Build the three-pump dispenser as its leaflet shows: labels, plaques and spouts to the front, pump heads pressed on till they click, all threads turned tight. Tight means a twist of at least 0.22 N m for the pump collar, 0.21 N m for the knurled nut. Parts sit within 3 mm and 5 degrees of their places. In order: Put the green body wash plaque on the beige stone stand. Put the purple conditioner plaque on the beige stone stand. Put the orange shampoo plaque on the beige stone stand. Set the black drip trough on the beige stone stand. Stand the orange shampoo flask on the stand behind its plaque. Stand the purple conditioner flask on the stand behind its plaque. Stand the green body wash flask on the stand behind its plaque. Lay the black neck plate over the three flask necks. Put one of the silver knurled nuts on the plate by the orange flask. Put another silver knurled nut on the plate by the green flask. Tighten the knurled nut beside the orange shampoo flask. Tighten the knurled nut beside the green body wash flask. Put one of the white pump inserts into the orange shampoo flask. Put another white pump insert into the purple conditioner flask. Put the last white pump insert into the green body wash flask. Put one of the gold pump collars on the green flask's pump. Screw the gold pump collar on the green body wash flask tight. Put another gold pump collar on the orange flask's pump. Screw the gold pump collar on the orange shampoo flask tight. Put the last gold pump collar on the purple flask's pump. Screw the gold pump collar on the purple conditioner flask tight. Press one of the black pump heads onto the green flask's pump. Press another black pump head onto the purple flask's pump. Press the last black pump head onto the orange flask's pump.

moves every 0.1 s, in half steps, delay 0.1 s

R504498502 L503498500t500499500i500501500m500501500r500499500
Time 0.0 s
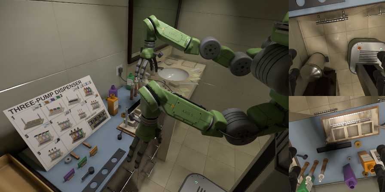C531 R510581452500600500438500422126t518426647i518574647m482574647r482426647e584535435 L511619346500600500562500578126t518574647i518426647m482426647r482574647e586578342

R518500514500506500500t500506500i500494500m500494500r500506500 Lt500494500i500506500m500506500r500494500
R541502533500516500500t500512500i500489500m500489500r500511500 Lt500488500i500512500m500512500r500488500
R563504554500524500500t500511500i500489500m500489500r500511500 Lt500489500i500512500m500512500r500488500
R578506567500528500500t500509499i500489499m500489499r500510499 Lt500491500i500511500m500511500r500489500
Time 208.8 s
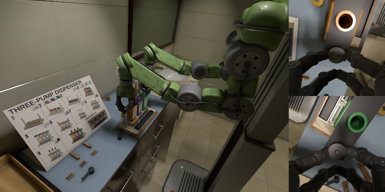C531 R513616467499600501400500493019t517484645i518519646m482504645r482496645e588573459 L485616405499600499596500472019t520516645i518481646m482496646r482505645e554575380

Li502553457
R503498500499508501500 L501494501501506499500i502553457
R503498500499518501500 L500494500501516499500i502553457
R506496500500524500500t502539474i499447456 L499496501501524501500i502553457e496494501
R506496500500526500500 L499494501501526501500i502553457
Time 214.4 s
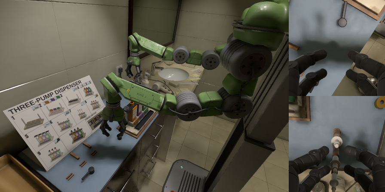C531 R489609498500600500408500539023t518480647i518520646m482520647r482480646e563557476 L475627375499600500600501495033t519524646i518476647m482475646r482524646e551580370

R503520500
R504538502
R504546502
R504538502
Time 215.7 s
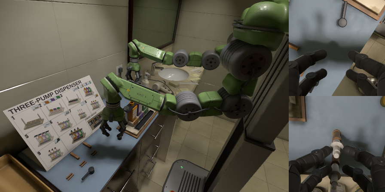C531 R489619498500600500408500539016t518485647i518517646m482516647r482484647e563562476 L475627375500600500600500495033t519524646i518476647m482475646r482524646e551580370

Rt500505500i500496500m500495500r500505500
Rt500505500i500496500m500495500r500505500
Rt500500499i500501500m500495500r500505500
Rt500499499m500495500r500505500
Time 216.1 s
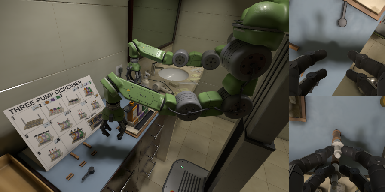C531 R489619498500600500408500539009t518489647i518514647m482510647r482490647e563562476 L475627375499600500600501495033t519524646i518476647m482475646r482524646e551579370

Rt500502500i500498500m500497500r500503500
Rt500509497i500489496m500492496r500508496
Rt500515494i500480492m500483491r500517491
R504494502t500518491i500474487m500478487r500522487
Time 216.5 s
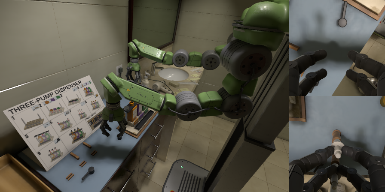C531 R489619498500600500408500539008t518490647i518514647m482507647r482493647e563562476 L475627375500600500600500495033t519524646i518476647m482475646r482524646e551579370

R503468500
R503436500e494464503
R503410500m500479488r500521488e493450504 Le496506501
R504398499
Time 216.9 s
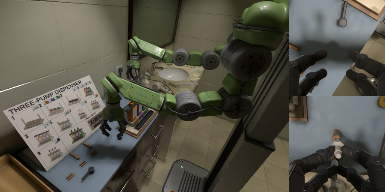C531 R489612498500600500408500539006t518491646i518513646m482505645r482495645e563559476 L475627375500600500600500495033t519524646i518476647m482475646r482524646e551579370

R505396493
R504396483500498500500
R505418452500496500500
R508438423500494500500
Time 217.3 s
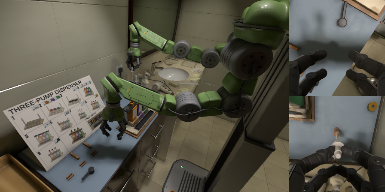C531 R489590497499600500408499539006t518491646i518513646m482505645r482495645e562547475 L475627375499600500600501495033t519524646i518476647m482475646r482524646e551580370

R510456404499494499500e506468454 Le496502501
R509466397499494499500e507472451 Le496504501
R509472397500494500500
R509474400500494500500
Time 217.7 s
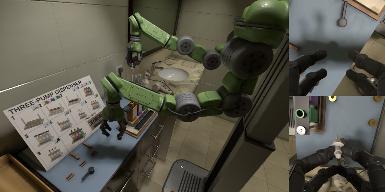C531 R490580477499600500406499535006t518491646i518513646m482505645r482495645e564540466 L475627375499600500600501495033t519524646i518476647m482475646r482524646e551581370

R509472400499494499500
R509472400499494499500
R510472399500494500500
R509472397500494500500
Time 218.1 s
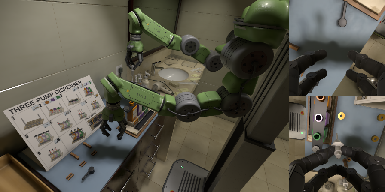C531 R491575458499600500405499531006t518491646i518513646m482505645r482495645e565537455 L475627375500600500600500495033t519524646i518476647m482475646r482524646e551581371

R509476397499492499500
R509484403497494500500
R508508425499496501500e497508464
R507528451499496501500e500522476
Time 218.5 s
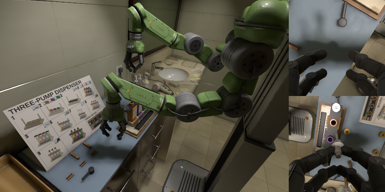C531 R493569433500600500403500526006t518491646i518513646m482505645r482495645e565534444 L475627375499600500600501495033t519524646i518476647m482475646r482524646e551581371

R507524478
R504508496
hold
hold
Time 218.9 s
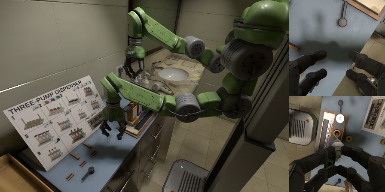C531 R493574426499600500403499524006t518491646i518513646m482505645r482495645e565537441 L475627375499600500600501495033t519524646i518476647m482475646r482524646e551581371

hold
hold
R504506502
R506516500501500501500
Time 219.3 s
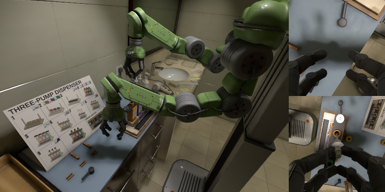C531 R493574426499600500403499524006t518491646i518513646m482505645r482495645e565537441 L475627375499600500600501495033t519524646i518476647m482475646r482524646e551581371

R506522500
R506520500
hold
hold
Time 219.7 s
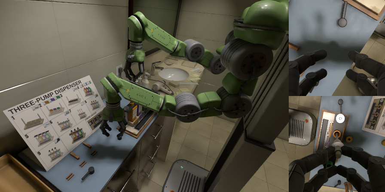C531 R493578426499600500403499524006t518491646i518513646m482505645r482495645e566541441 L475627375500600500600500495033t519524646i518476647m482475646r482524646e551581371

R503500500
hold
hold
R504534502 Le499492501
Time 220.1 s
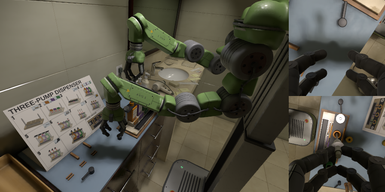C531 R493579426499600500403499524006t518491646i518513646m482505645r482495645e566542441 L475627375499600500600501495033t519524646i518476647m482475646r482524646e551581371

R504572502
R504588502
R504582502
R504570502
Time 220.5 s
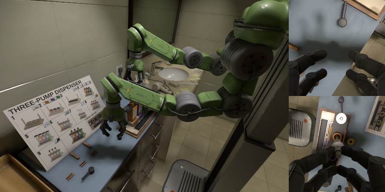C531 R493591426499600500403499524006t518491646i518513646m482505645r482495645e566552441 L475627375500600500600500495033t519524646i518476647m482475646r482524646e551580371

R504554502
R504546499
R504544499
R504534502
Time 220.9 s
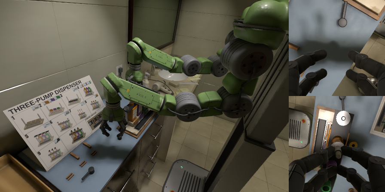C531 R493605426499600500403499524006t518491646i518513646m482505645r482495645e567562441 L475627375499600500600501495033t519524646i518476647m482475646r482524646e551580371

R504520502
R504508502
R503502500
hold
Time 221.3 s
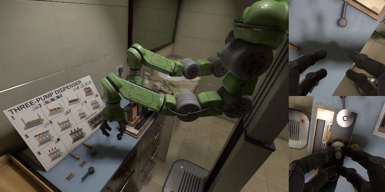C531 R493610426499600500403499524006t518491646i518513646m482505645r482495645e568566441 L475627375500600500600500495033t519524646i518476647m482475646r482524646e551580371

hold
Rt500513494i500481492m500484492r500516492
R504498502t500505498i500493498m500494498r500506498
Rt500499500i500501500m500501500r500499500
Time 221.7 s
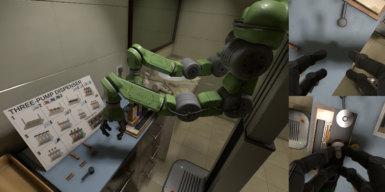C531 R493610425499600500403499524006t518491646i518513646m482505645r482495645e568566441 L475627375500600500600500495033t519524646i518476647m482475646r482524646e551580371

Rt500499500i500501500m500501500r500499500
Rt500498499i500501499m500501499r500499499
Rt500498499i500502499m500502499r500498499
Rt500494500i500505500m500507500r500493500
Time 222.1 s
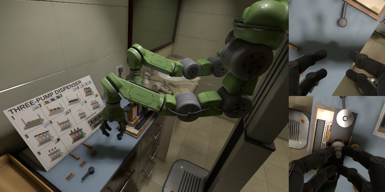C531 R493610426499600500403499524010t518489647i518516647m482507646r482493646e568566441 L475627375499600500600501495033t519524646i518476647m482475646r482524646e551580371

Rt500492500i500508500m500511501r500489501
Ri500505500m500510501r500490501
Ri500501500
R504492502501498501500i500498500
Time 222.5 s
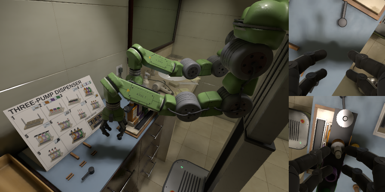C531 R493610426499600500403499524023t518482646i518521646m482515646r482485646e568566441 L475627375500600500600500495033t519524646i518476647m482475646r482524646e551580371

R503466503501496501500r500498500
R502440509500494500500m500501500
R502438541500484500500
R502454579500472500500
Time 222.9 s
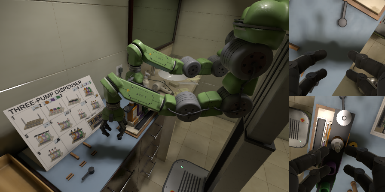C531 R493606426498600501402498522024t518480646i518520646m482519646r482481646e567562441 L475627375500600500600500495033t519524646i518476647m482475646r482524646e551580371

R502476603500468497500
R502492609500468497500
R502502609501466499500
R501504608500466500500
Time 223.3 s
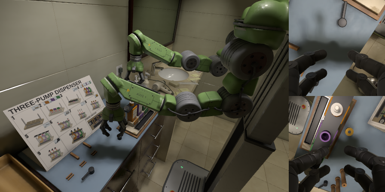C531 R493598446499600500400499499023t518480646i518520646m482520646r482480646e568557451 L475627375499600500600501495033t519524646i518476647m482475646r482524646e551580371

R501504608500468500500
R502502609501468501500
R502504609503466500500
R502504609501466499500
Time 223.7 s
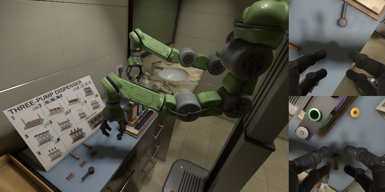C531 R492599470499600500403499474023t518480646i518520646m482520646r482480646e568556462 L475627375500600500600500495033t519524646i518476647m482475646r482524646e551580370

R502504609500468500500
R502504609501468501500
R501508608501468501500e485474554
R501516602500468500500
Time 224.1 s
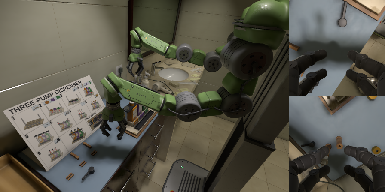C531 R492600494500600500413500451023t518480646i518520646m482520646r482480646e565552473 L475627375499600500600501495033t519524646i518476647m482475646r482524646e551580370

R504532575501474501500
R504546545501480501500
R503532519
R503510503
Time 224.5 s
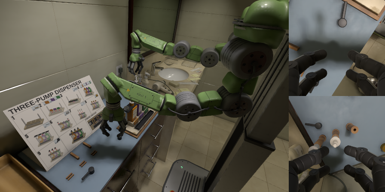C531 R491607510500600500425500434023t518480646i518520646m482520646r482480646e563550482 L475627375499600500600501495033t519524646i518476647m482475646r482524646e551580370

hold
hold
hold
hold
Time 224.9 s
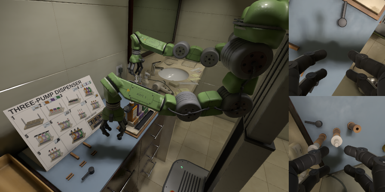C531 R491608511500600500425500434023t518480646i518520646m482520646r482480646e563551482 L475627375499600500600501495033t519524646i518476647m482475646r482524646e551580370

R503520500501498499500
R504540499
R504546499
R504538499
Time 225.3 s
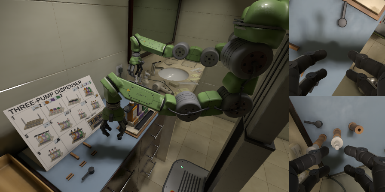C531 R491613511500600501426501433023t518480646i518520646m482520646r482480646e563553482 L475627375499600500600501495033t519524646i518476647m482475646r482524646e551580370

R504522499
hold
hold
hold
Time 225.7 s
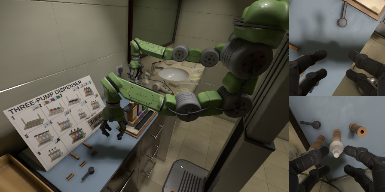C531 R491619511500600501426501433023t518480646i518520646m482520646r482480646e563556482 L475627375499600500600501495033t519524646i518476647m482475646r482524646e551580370

hold
Rt500502500i500498500m500498500r500502500
Rt500504500i500496500m500495500r500504500
Ri500496500r500504500
Rt500504500i500495500m500495500r500504500
Rt500504500i500495500m500495500r500504500
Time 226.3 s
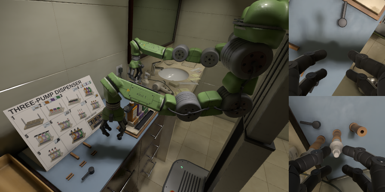C531 R491618511500600501426501433016t518484646i518516646m482516646r482483646e563556482 L475627375500600500600500495033t519524646i518476647m482475646r482524646e551580370

Rt500504500i500495500m500495500r500504500
Rt500504500i500495500m500495500r500504500
Rt500499500i500500499m500495500r500505500
Ri500501500m500495500
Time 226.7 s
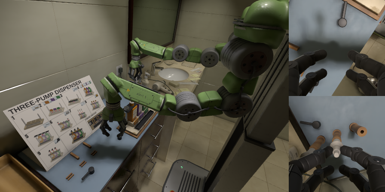C531 R491618511500600501426501433009t518487647i518513647m482510647r482488646e563556482 L475627375499600500600501495033t519524646i518476647m482475646r482524646e551580370

R504500502m500495500r500505500
Rr500505500
Rr500505500
Rt500504499i500493498m500494497r500505498
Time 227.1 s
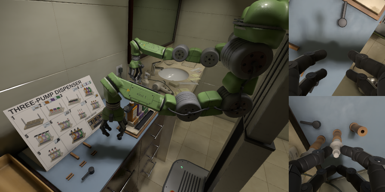C531 R491619511500600501426501433012t518486646i518514647m482506647r482492647e563556482 L475627375500600500600500495033t519524646i518476647m482475646r482524646e551580370

Rt500510496i500484493m500484492r500514492
Rt500499500i500499499m500498499r500502499
Rt500505498i500492497m500489496r500511496
Rt500512495i500483492m500481490r500520490
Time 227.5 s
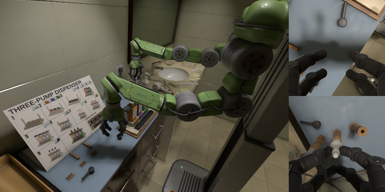C531 R491619511500600501426501433009t518486646i518512646m482505647r482493647e563556482 L475627375499600500600501495033t519524646i518476647m482475646r482524646e551580370

Rt500517492i500477488m500475485r500526485
R504492499i500478489r500525486
R504466499
R504438499t500515493i500478489m500476486
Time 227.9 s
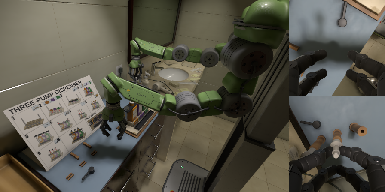C531 R491617511500600501426501433006t518488645i518510646m482504646r482494646e563556482 L475627375500600500600500495033t519524646i518476647m482475646r482524646e551580370

R503412500
R504398499
R504392496
R503396486e487448501
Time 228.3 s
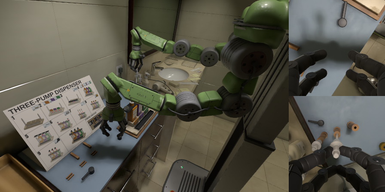C531 R491598511500600501426500433006t518488645i518510646m482504646r482494646e563547482 L475627375500600500600500495033t519524646i518476647m482475646r482524646e551580370

R506414456499498499500e491468484
R509434427499496499500
R510452407
R510466399500498500500
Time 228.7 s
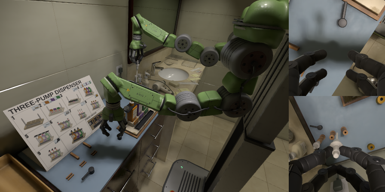C531 R492581500500600501427500432006t518488645i518510646m482504646r482494646e563540478 L475627375500600500600500495033t519524646i518476647m482475646r482524646e551580370

R511472396500496500500
R511476396499496499500
R511476396
R511476396499496499500
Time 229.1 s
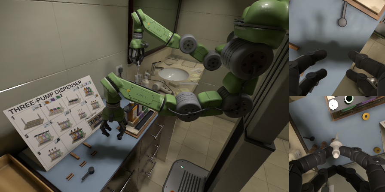C531 R493576480499600501428500430006t518488645i518510646m482504646r482494646e566538467 L475627375500600500600500495033t519524646i518476647m482475646r482524646e551580370

R510474399
R512474397499498499500
R512478397497496500500
R510486401
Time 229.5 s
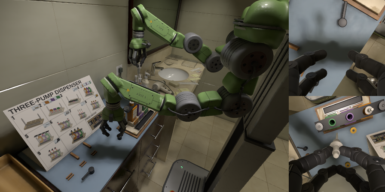C531 R495570454500600500430500429006t518488645i518510646m482504646r482494646e568535456 L475627375500600500600500495033t519524646i518476647m482475646r482524646e551580370

R509510424500498500500
R508530449e501526477
R507526478e502520490
R504508496
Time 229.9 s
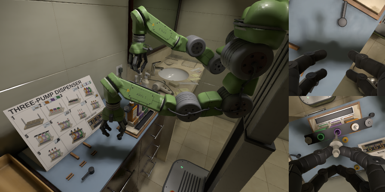C531 R497573439500600501431501428006t518488645i518510646m482504646r482494646e569537448 L475627375499600500600501495033t519524646i518476647m482475646r482524646e551580371

hold
hold
R503508500499498501500
R501518501
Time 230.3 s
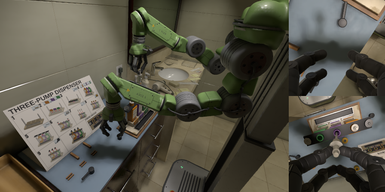C531 R497573439500600500431500428006t518488645i518510646m482504646r482494646e569538448 L475627375499600500600501495033t519524646i518476647m482475646r482524646e551580371

R501522501
R501518501
R503510503
R504504502
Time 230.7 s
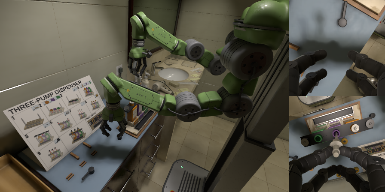C531 R496578439500600500432499427006t518488645i518510646m482504646r482494646e569542448 L475627375500600500600500495033t519524646i518476647m482475646r482524646e551580370

hold
hold
R504534502
R504572502e504550502
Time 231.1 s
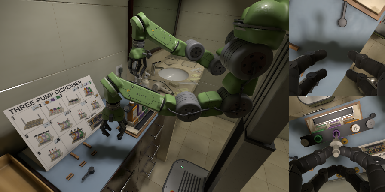C531 R496579439499600500432499427006t518488645i518510646m482504646r482494646e569542448 L475627375499600500600501495033t519524646i518476647m482475646r482524646e551580371

R504588502
R503584500
R504570502
R504554502
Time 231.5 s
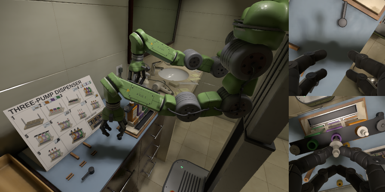C531 R496598439500600500432500427006t518488645i518510646m482504646r482494646e570555448 L475627375499600500600501495033t519524646i518476647m482475646r482524646e551580371

R504546502
R503544500
R503534500
R504522502
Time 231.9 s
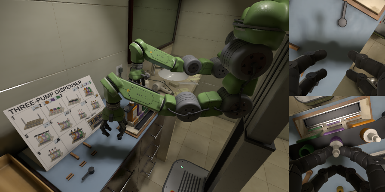C531 R496608439500600500432500427006t518488645i518510646m482504646r482494646e571563448 L475627375499600500600501495033t519524646i518476647m482475646r482524646e551580371

hold
hold
hold
R503500500t500512495i500484493m500481490r500519490
Rt500504498i500494498m500493497r500507497
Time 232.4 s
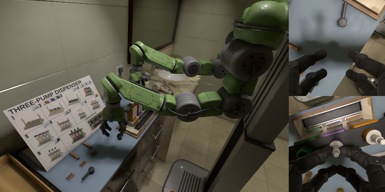C531 R496610439499600500432499427006t518488645i518510646m482504646r482494646e571565448 L475627375499600500600501495033t519524646i518476647m482475646r482524646e551580371

Rt500499500i500501500m500501500r500499500
Rt500499500i500501500m500501500r500499500
Rt500498500i500502500m500501500r500499500
Rt500498500i500502500m500502500r500498500
Rt500494500i500505500m500507500r500493500
Rt500493500i500507500m500512499r500489499
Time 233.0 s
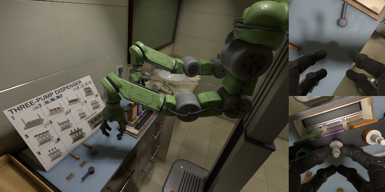C531 R496610439500600500432499427012t518485646i518513646m482507647r482492647e571565448 L475627375500600500600500495033t519524646i518476647m482475646r482524646e551580371

Rt500495501i500505501m500511500r500490500
Rt500499501
R504492502i500501500
R503464503500502500500
